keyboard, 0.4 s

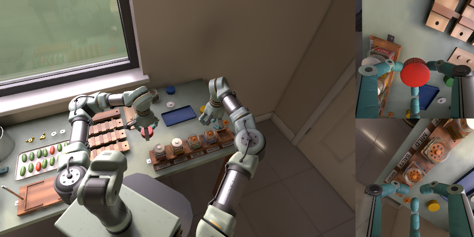R 174 791 633, 1 100 0, -55 1 84, 25, tips 0 -21 132, 17 10 132, -18 10 132. L -143 818 605, 0 100 1, -94 0 33, 52, tips 0 35 140, 29 -16 137, -29 -17 136. Base. Camera 929, 1 76 65, 100 -1 0

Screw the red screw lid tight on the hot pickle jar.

L> d47 r24 s60 q13 x15 thumb 0 -2 -2 index 1 -1 1 middle -1 0 0
